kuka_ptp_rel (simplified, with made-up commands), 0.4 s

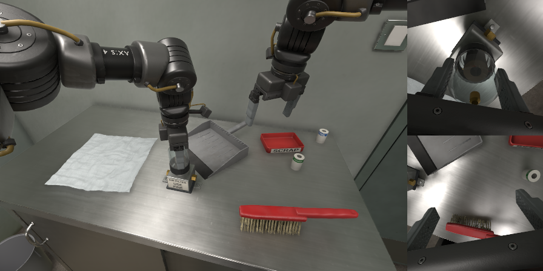R joints 133 24 -120 91 -73 32 138, 574 -218 240, 15 5 -99, 30 -95 0, 110. L joints 116 -3 -117 74 -70 33 83, 574 26 114, 0 0 -100, -99 -12 0, 59. Torso joints 699. Camera 138 -8 510, 80 -7 -59, -9 -100 0

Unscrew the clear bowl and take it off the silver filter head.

R: PTP_REL {A1 -0.10, A2 0.04, A3 0.02, A4 0.11, A5 0.07, A6 -0.13, A7 0.09}
L: PTP_REL {A1 -0.48, A2 0.00, A3 0.94, A4 -0.45, A5 -1.26, A6 -0.62, A7 46.41}
L: GRIP(53.0)
SET_torso({t1 1.0})
